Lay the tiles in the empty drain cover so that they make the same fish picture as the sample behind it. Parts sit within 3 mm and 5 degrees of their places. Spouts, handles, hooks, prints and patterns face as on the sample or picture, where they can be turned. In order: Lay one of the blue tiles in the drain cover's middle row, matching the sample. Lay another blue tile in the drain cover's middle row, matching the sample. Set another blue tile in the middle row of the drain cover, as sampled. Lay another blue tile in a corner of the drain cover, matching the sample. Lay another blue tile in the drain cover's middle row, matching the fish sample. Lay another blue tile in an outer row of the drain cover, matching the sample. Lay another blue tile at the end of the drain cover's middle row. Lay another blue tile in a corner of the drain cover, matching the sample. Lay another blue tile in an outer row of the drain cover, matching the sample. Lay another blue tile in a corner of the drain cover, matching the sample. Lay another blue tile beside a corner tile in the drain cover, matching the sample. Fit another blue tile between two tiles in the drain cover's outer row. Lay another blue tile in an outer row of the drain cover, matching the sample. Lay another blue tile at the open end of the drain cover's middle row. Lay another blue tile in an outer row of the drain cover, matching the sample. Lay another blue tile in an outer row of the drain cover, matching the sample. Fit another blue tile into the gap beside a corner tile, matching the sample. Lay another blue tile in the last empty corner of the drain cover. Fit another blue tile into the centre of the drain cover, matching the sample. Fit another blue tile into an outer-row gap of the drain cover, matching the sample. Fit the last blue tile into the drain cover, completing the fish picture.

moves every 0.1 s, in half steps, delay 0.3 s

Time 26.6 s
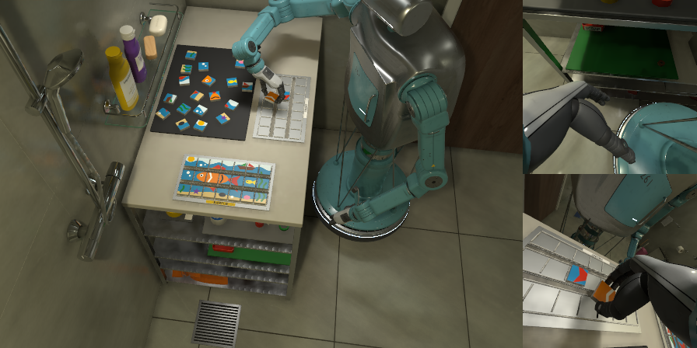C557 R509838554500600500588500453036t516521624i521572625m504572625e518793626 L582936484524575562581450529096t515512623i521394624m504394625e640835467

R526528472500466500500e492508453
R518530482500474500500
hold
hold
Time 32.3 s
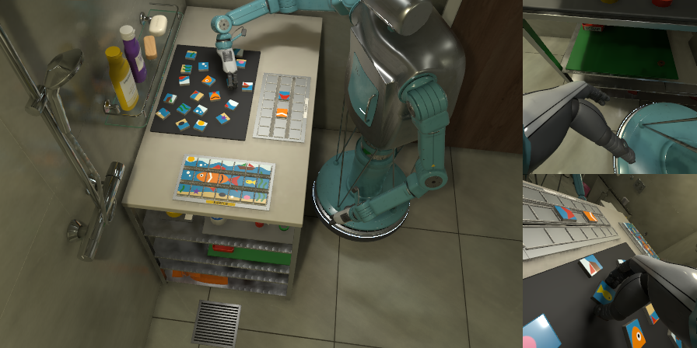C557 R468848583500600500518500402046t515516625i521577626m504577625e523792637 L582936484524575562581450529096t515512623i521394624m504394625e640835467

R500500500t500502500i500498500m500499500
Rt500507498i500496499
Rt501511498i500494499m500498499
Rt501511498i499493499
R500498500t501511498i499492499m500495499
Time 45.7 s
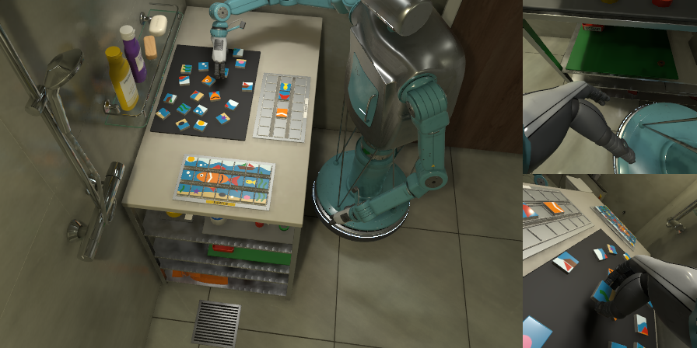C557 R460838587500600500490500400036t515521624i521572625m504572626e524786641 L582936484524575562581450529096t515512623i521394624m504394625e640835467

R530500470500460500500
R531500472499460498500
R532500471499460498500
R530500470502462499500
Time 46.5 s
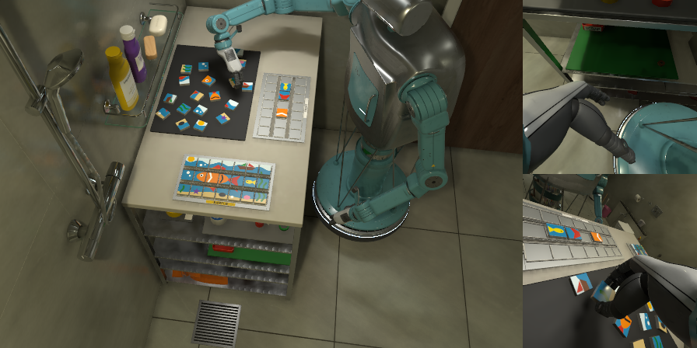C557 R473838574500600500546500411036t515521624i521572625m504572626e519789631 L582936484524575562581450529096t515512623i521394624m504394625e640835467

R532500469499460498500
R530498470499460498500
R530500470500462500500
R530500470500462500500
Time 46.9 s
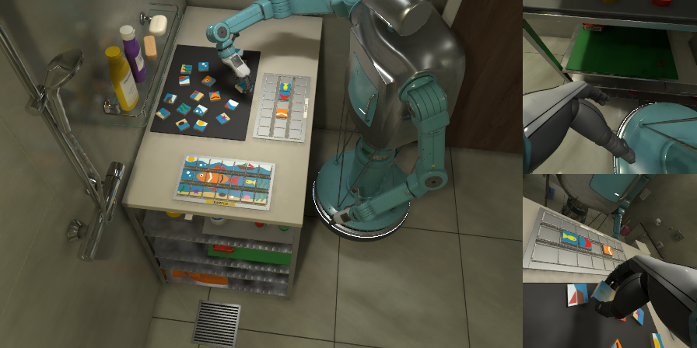C557 R480838568500600500570500429036t515521624i521572625m504572626e516789626 L582936484524575562581450529096t515512623i521394624m504394625e640835467

R532500469500460500500
R532500469500460500500
R531500472500460500500
R531500472500460500500
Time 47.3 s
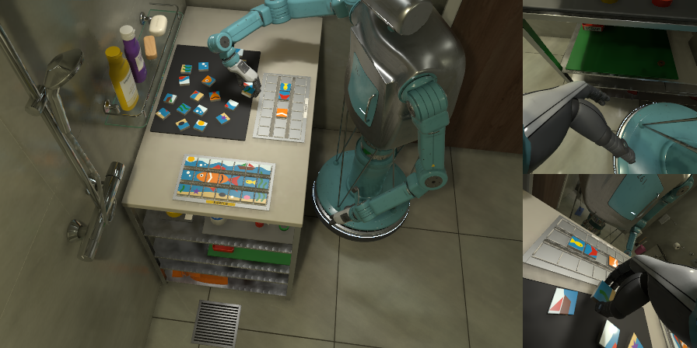C557 R486838562500600500588500452036t515521624i521572625m504572626e514789619 L582936484524575562581450529096t515512623i521394624m504394625e640835467

R532500469500460500500e488490466
R532498469500460500500e484476468
R530498470500462500500e486472467
R530500470500462500500e489476463
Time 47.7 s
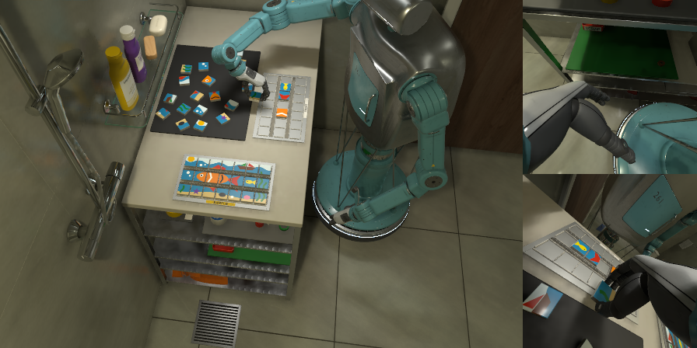C557 R493838555500600500598500480036t515521624i521572625m504572626e512790612 L582936484524575562581450529096t515512623i521394624m504394625e640835467

R532500469500460500500e490474461
R532500469500460500500e489470459
R531498472499460498500e491474460
R531500472499462498500e494476456
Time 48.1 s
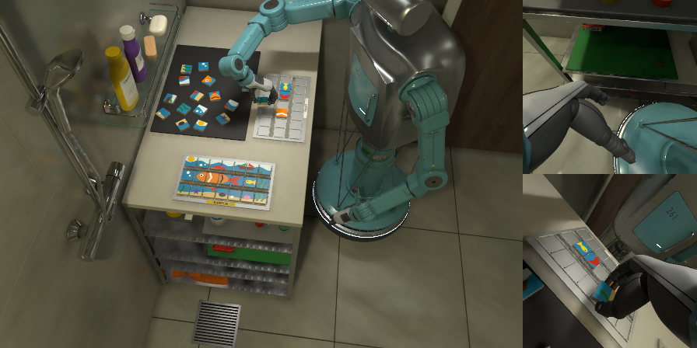C557 R499838549500600500600500508036t515521624i521572625m504572626e509785604 L582936484524575562581450529096t515512623i521394624m504394625e640835467

R530500470500462500500e496478455
R530500470500460500500e497474453
R532500471500460500500e500478455
R531498472500460500500e503480452
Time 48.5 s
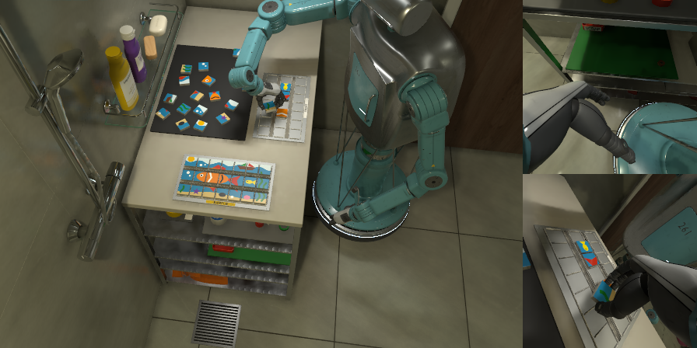C557 R506838543500600500593500536036t515521624i521572625m504572626e507780596 L582936484524575562581450529096t515512623i521394624m504394625e640835467

R530498470500460500500e506478448
R530500470500460500500e507482450
R532500469500462500500e510490453
R532500471500462500500
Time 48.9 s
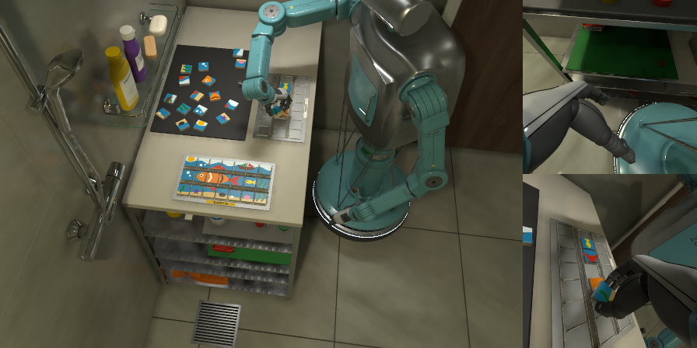C557 R512838537500600500578500562036t515521624i521572625m504572626e507775586 L582936484524575562581450529096t515512623i521394624m504394625e640835467

R530498470500460500500
R530500470500460500500
R532500469500460500500
R532504471500460500500
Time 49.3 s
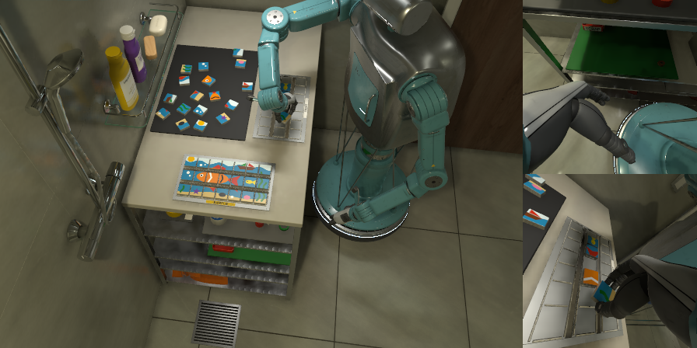C557 R519838530500600500557500582036t515521624i521572625m504572626e509772575 L582936484524575562581450529096t515512623i521394624m504394625e640835467

R531510472500462500500e518520464
R526522476500464500500e519538471
R518530482500468500500e518542478
R511522490498480501500e513526489
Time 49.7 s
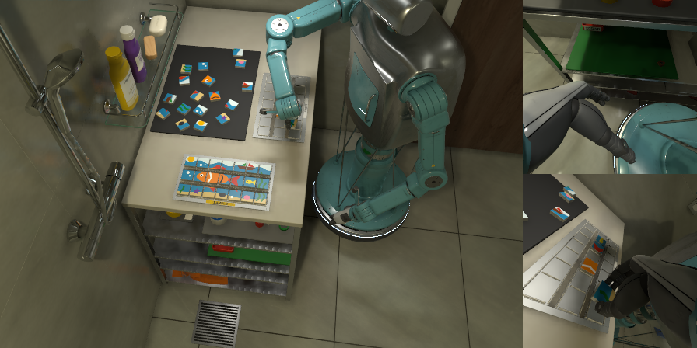C557 R525838524500600501531499595036t515521624i521572625m504572626e513773566 L582936484524575562581450529096t515512623i521394624m504394625e640835467

hold
R500500500500498500500
hold
hold
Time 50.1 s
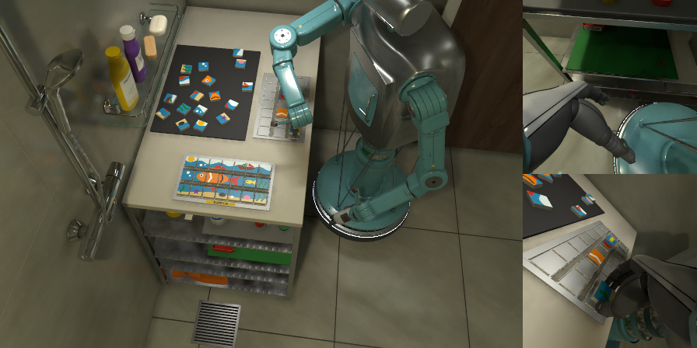C557 R529843521500600500513500599036t515521624i521572625m504572626e516780561 L582936484524575562581450529096t515512623i521394624m504394625e640835467

R498510501
R497522499500498500500
R497526499
R499522498e504520500
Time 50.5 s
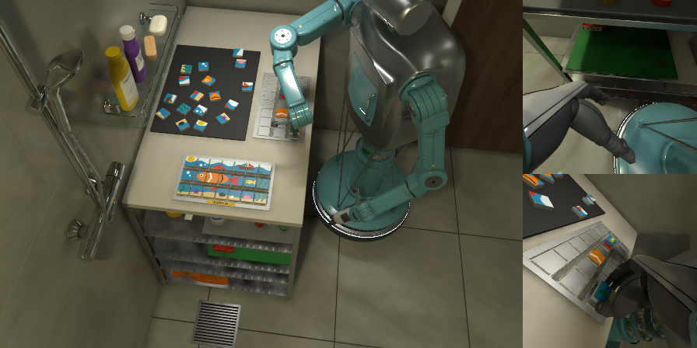C557 R529843521500600500512500599036t515521624i521572625m504572626e517780561 L582936484524575562581450529096t515512623i521394624m504394625e640835467

R500512500
hold
R500502500
hold
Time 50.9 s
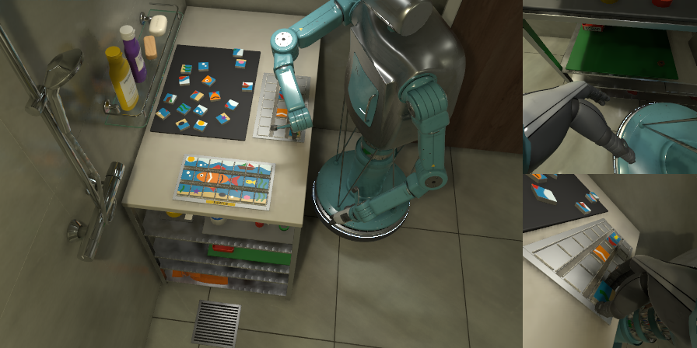C557 R528848521500600501511499599035t515521624i521572625m504572625e518783561 L582936484524575562581450529096t515512623i521394624m504394625e640835467

hold
R500504500t501505499i500497499m500498499
Rt500501500i500500501m500499500
Rt500499500i500501500m500501500
R500498500t500499500i500502500m500502500
R500480500t500498500i500502500m500503500
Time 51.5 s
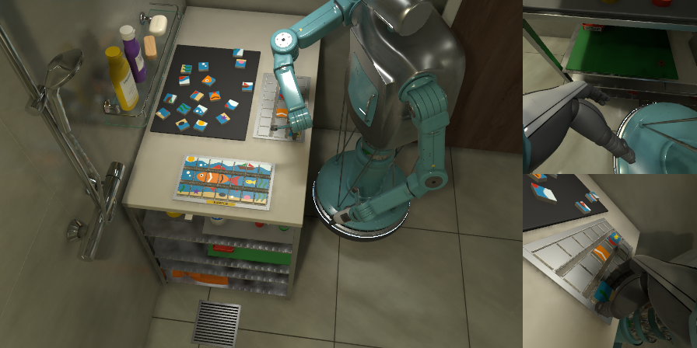C557 R528848521500600500511500599036t516521624i521572625m504572625e518784561 L582936484524575562581450529096t515512623i521394624m504394625e640835467

R498460501500502500500t500497500i500503500m500503500
R492454506500514500500
R486460512500528500500
R476472519500536500500e482472527
R469482524500538500500e478458528
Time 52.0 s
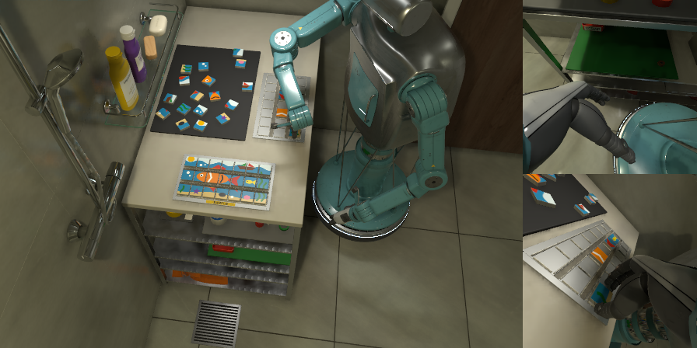C557 R528844521500600500512500599041t516519624i522575626m504575625e517782562 L582936484524575562581450529096t515512623i521394624m504394625e640835467

R468492525500540500500e479456530
R466498526500540500500e483464528
R466500526500540500500e485478534
R468500525500540500500e487494537
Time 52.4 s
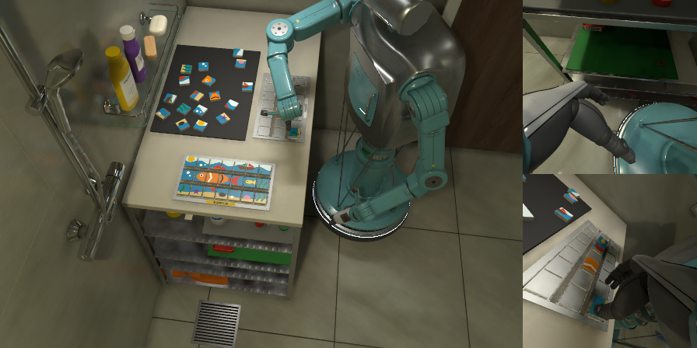C557 R524838524500600500534500594044t515517624i522576626m504576625e513776567 L582936484524575562581450529096t515512623i521394624m504394625e640835467

R468500527500540500500e488502539
R468500525499540498500e489504541
R468500525500540500500e491504540
R467500527500540500500e491504540
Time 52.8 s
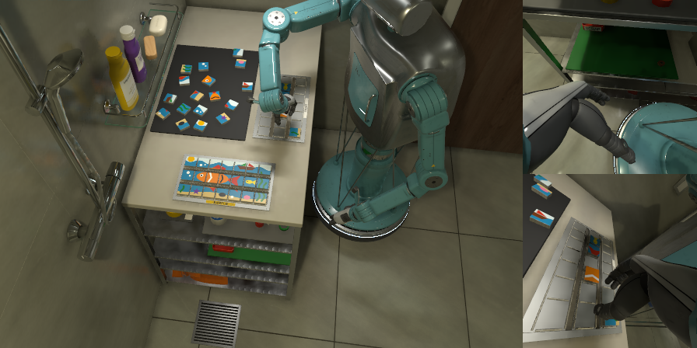C557 R517837529500600500560500580044t515517624i522576626m504576625e510771574 L582936484524575562581450529096t515512623i521394624m504394625e640835467

R467500527500540500500e493502539
R468500527500540500500e493502541
R468500525500540500500e494502538
R468500525500538500500e496502538
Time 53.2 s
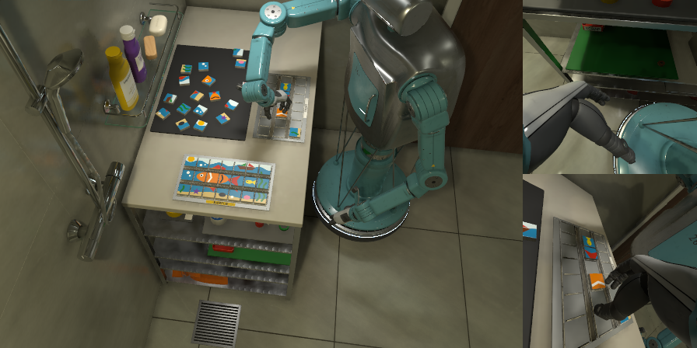C557 R510837535500600500581500559044t515517624i522576626m504576625e508772582 L582936484524575562581450529096t515512623i521394624m504394625e640835467

R466500526500538500500e498502537
R468500525500540500500e498502537
R468500525500540500500e498502537
R468500525500540500500e501500538
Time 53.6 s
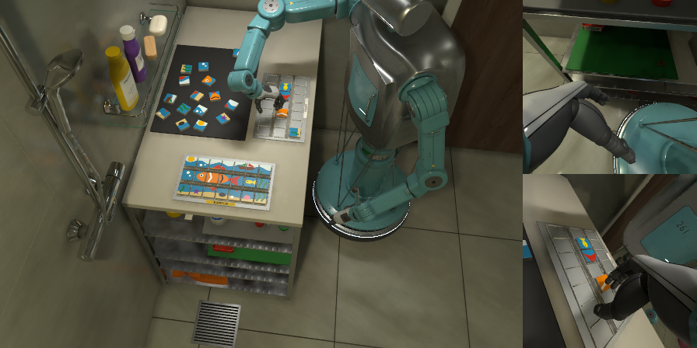C557 R503837540500600500594500533044t515517624i522576626m504576625e506772591 L582936484524575562581450529096t515512623i521394624m504394625e640835467

R468500527500540500500
R468500527500540500500
R466502526500540500500
R466500526500540500500
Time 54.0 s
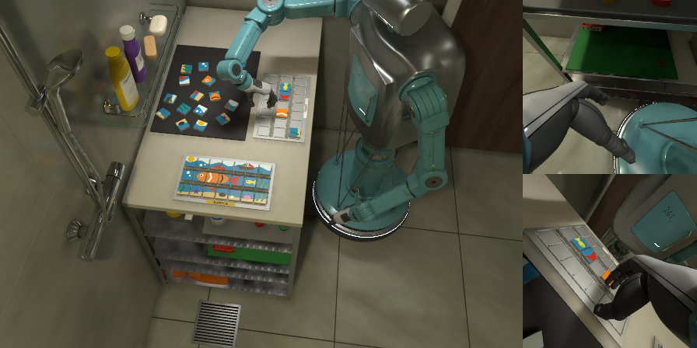C557 R496837546500600500600500504044t515517624i522576626m504576625e506772598 L582936484524575562581450529096t515512623i521394624m504394625e640835467

R468500525500540500500
R468500527500538500500
R468500527500538500500
R468500525500540500500
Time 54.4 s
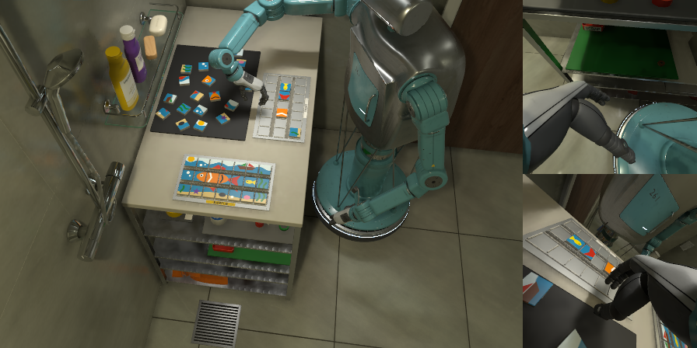C557 R489838551500600500597500475044t515517624i522576626m504576625e507773606 L582936484524575562581450529096t515512623i521394624m504394625e640835467

R468500525501540502500
R466500526501540502500
R466500526500540500500
R468500525500540500500
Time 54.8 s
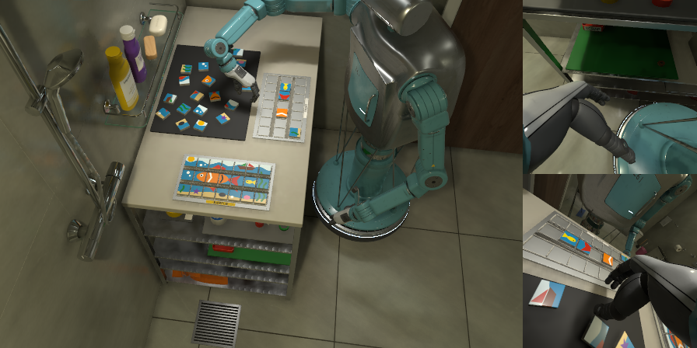C557 R482837556501600500585499448044t515517624i522576626m504576625e508774613 L582936484524575562581450529096t515512623i521394624m504394625e640835467

R468500527500540500500
R468500527500540500500e510494530
R468500527500540500500e510492529
R468500525500538500500
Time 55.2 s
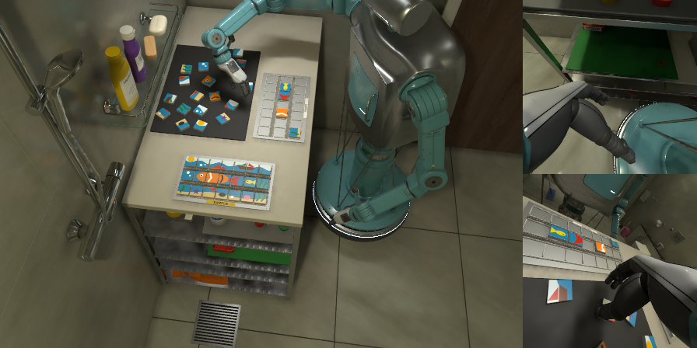C557 R475837562500600500566500425044t515517624i522576626m504576625e510774619 L582936484524575562581450529096t515512623i521394624m504394625e640835467

R468500525500538500500
R468500525501540502500
R468500525501540502500
R468500525498540501500
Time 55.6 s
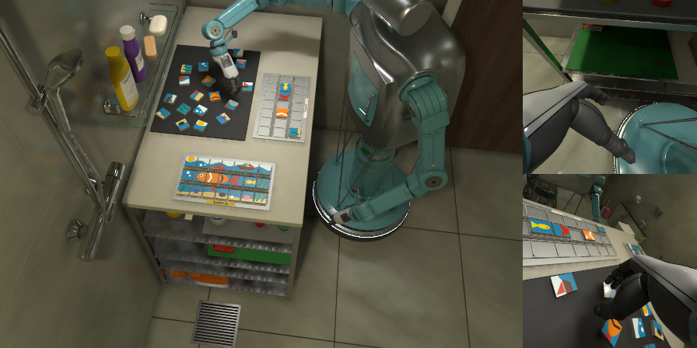C557 R469837567501600500542500409044t515517624i522576626m504576625e512773625 L582936484524575562581450529096t515512623i521394624m504394625e640835467

R468500527498540501500
R468500527500540500500
R468500525500540500500e505490515
R466502526501540502500
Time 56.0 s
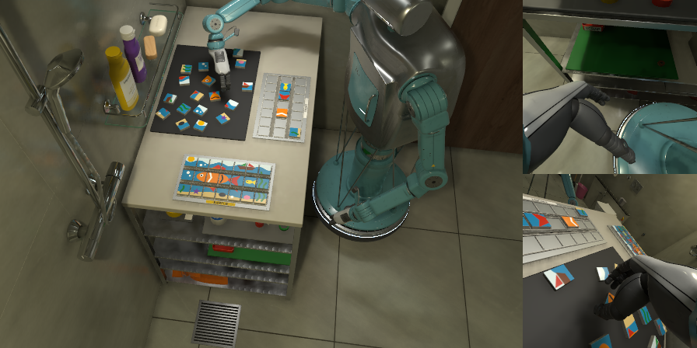C557 R462837573500600500514500401044t515517624i522576626m504576625e514773630 L582936484524575562581450529096t515512623i521394624m504394625e640835467

R467500527501540502500
R468500527500540500500
R468504525500540500500
R469510524500538500500
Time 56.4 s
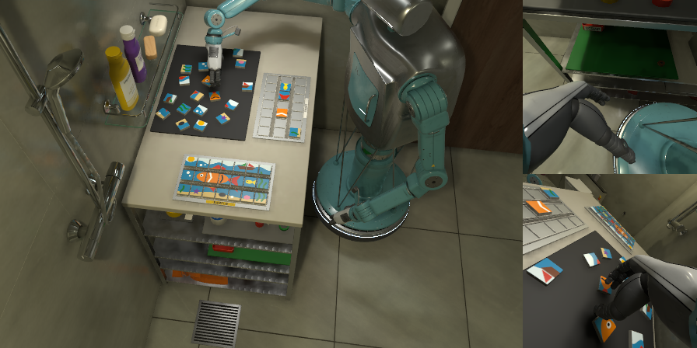C557 R455837578500600500485500401044t515517624i522576626m504576625e516772634 L582936484524575562581450529096t515512623i521394624m504394625e640835467

R474522519500536500500
R481530516501532502500
R488524508501520502500
hold
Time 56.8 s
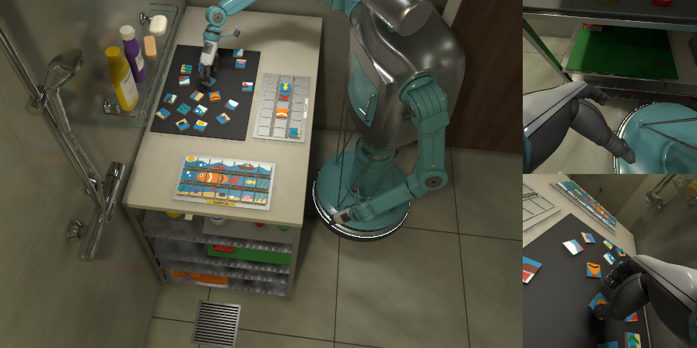C557 R448838583501600500457500410044t515517624i522576626m504576625e517772636 L582936484524575562581450529096t515512623i521394624m504394625e640835467

hold
hold
R500508500t500498500i500502500m500502500
R499518498500498500500
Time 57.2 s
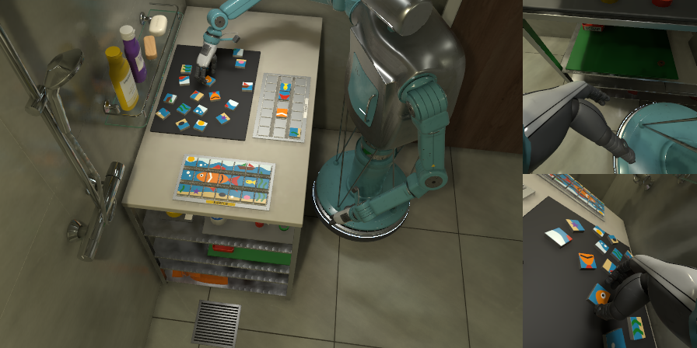C557 R445843585500600500443500418044t515517624i522576626m504576625e517773636 L582936484524575562581450529096t515512623i521394624m504394625e640835467

R499524498
R499522498e496506491
R500512500
hold
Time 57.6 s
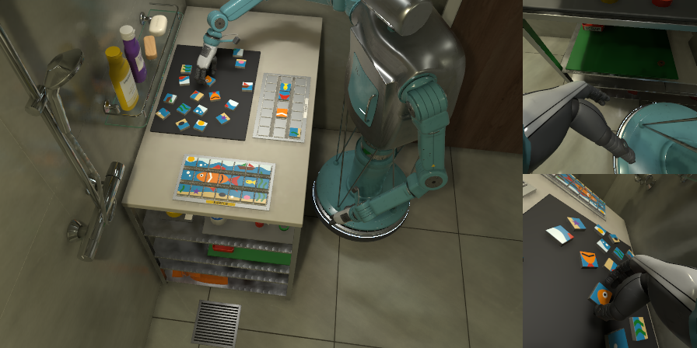C557 R445845585500600500444500417047t515515624i522578626m504578625e517774636 L582936484524575562581450529096t515512623i521394624m504394625e640835467

hold
R500504500t500504500i499497500m500497500
Rt500506500i499495500m500495500
Ri500495500m500495500
R498496501t500505500i500495500m500495500
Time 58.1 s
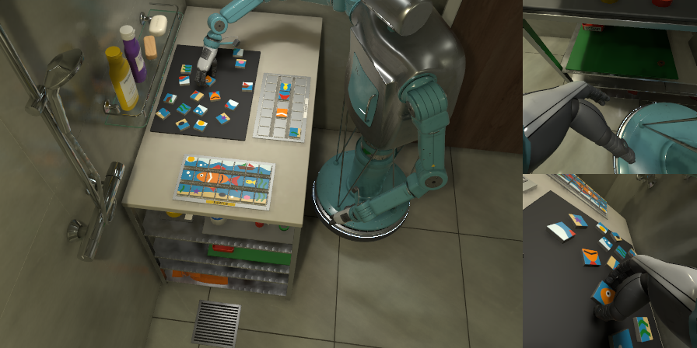C557 R445847585500600500444500417048t515515624i522578626m504578625e517774635 L582936484524575562581450529096t515512623i521394624m504394625e640835467

R498480501t500504500i500494500m500495500
R502464499500502500500t500502500i500498500m500499500
R520458486500512500500t500506499i500497499
R538464473502522499500t500511498i500495499m500499499
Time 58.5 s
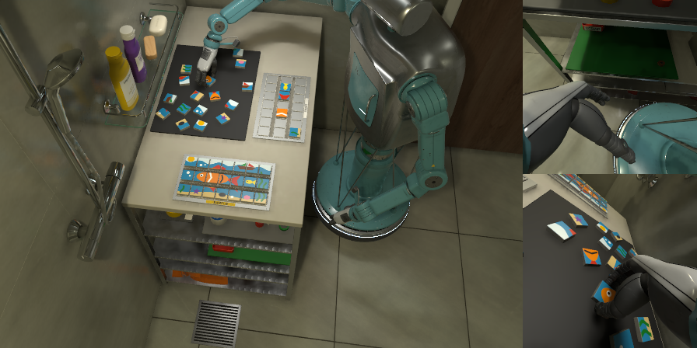C557 R445848585500600500444500417038t515520625i521573626m504573625e517775635 L582936484524575562581450529096t515512623i521394624m504394625e640835467

R556474459500528500500t501511498m500497499
R567484451499530498500t501512498i500492499m500495499
R577492444499532498500
R582498440499534498500e506496508
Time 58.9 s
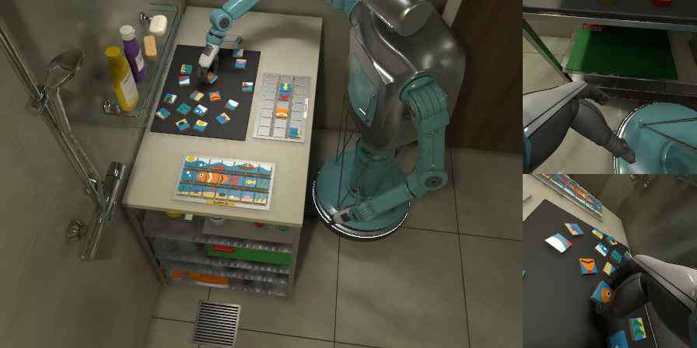C557 R449840583500600501438501422037t515521625i521572626m504573626e519768639 L582936484524575562581450529096t515512623i521394624m504394625e640835467

R583500437500536500500
R581500438500536500500
R580498436498536501500
R581498438498536501500
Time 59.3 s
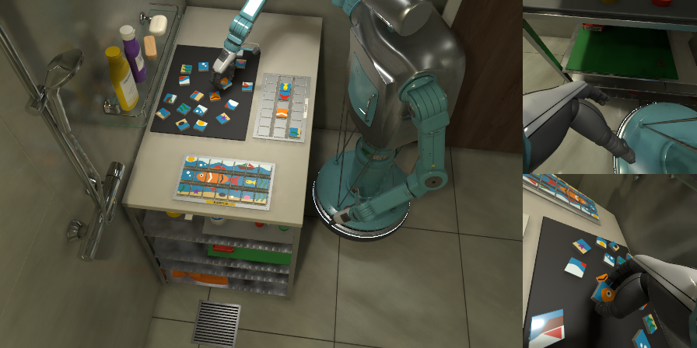C557 R464838571501600501422501437036t515521625i521572626m504572626e521763642 L582936484524575562581450529096t515512623i521394624m504394625e640835467

R581498438498534501500e466514439
R581498438499534498500e461512425
R582500440499536498500e461518410
R584500439500536500500e463524398
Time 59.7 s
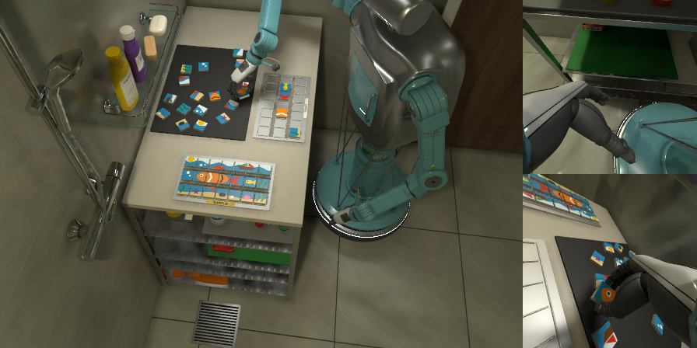C557 R482838558500600500409500460035t515521625i521572626m504572626e517767637 L582936484524575562581450529096t515512623i521394624m504394625e640835467

R584504439502534499500e469524382
R582508440502534499500e478524373
R570518448500534500500e490534385
R556530459500532500500
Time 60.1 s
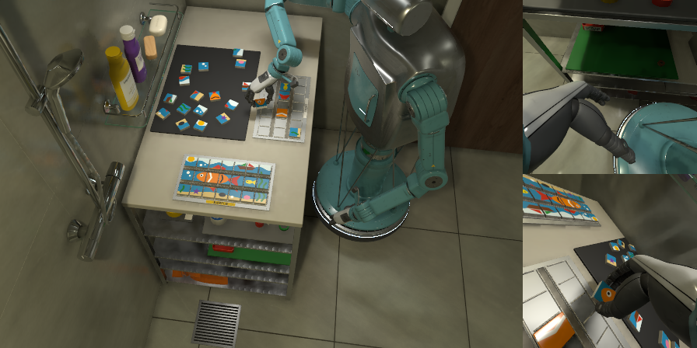C557 R499838545500600500401500484035t515521625i521572626m504572626e509770619 L582936484524575562581450529096t515512623i521394624m504394625e640835467

R535526476500522500500
R513512491
R502502499
hold
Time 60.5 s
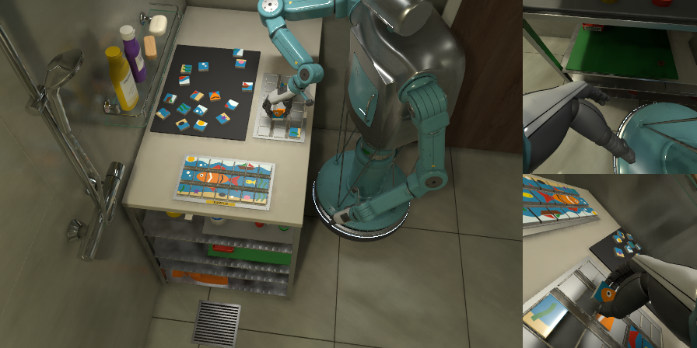C557 R514842534500600500400500508035t515521625i521572626m504572626e507778596 L582936484524575562581450529096t515512623i521394624m504394625e640835467

hold
R497510499500502500500
R496520497
R496526497
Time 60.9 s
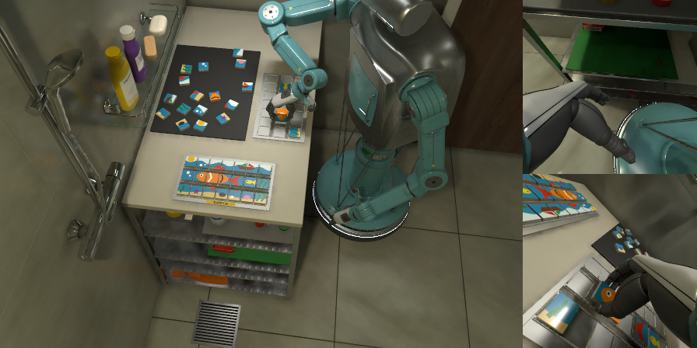C557 R516843533500600500401500512035t515521625i521572626m504572626e507780593 L582936484524575562581450529096t515512623i521394624m504394625e640835467

R497522499
R500512500
R500504500
hold
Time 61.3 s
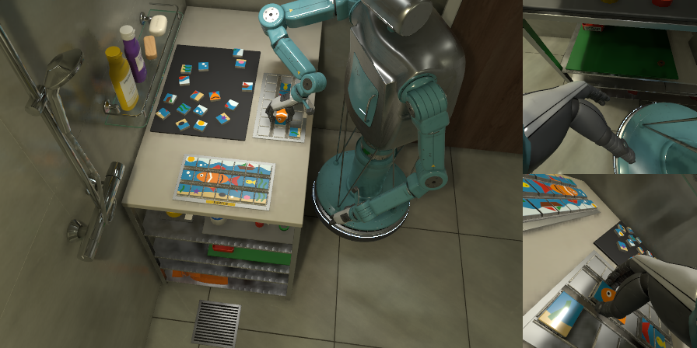C557 R515847533500600500401500513035t515521625i521572626m504572626e508782592 L582936484524575562581450529096t515512623i521394624m504394625e640835467

hold
R500502500t501506499i500496499m500498499
R500504500t500501500i500500501m500499500
R500502500t500499500i500501500m500501500
R500498500t500499500i500502500m500502500
R500480500t500498500i500502499m500503500e496482497
R496462502500502500500t500497500i500503500m500503500e492460497
R476454510500506500500t500497500i500504500m500503500e489444510
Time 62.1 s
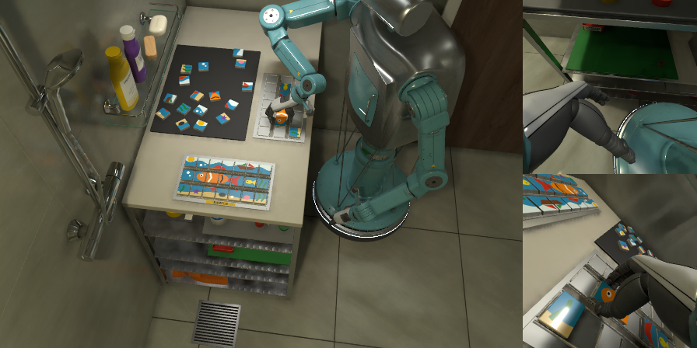C557 R515848533500600500401500513038t515520625i521573626m504573626e508783592 L582936484524575562581450529096t515512623i521394624m504394625e640835467

R450460520500510500500t500498500i500503500e492450529
R422470532500514500500i500501500
R403482539500516500500
R394492543500516500500m500499500
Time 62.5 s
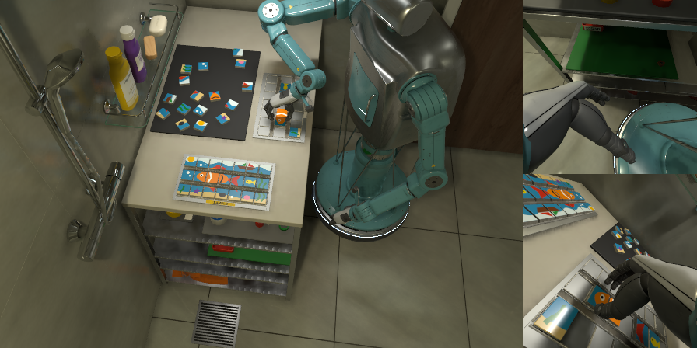C557 R513842534500600500401500515044t515517625i522576626m504576626e507776593 L582936484524575562581450529096t515512623i521394624m504394625e640835467

R392498544500514500500t500501500e504484549
R392500544500514500500e505494542
R392500544500516500500
R395502545500516500500
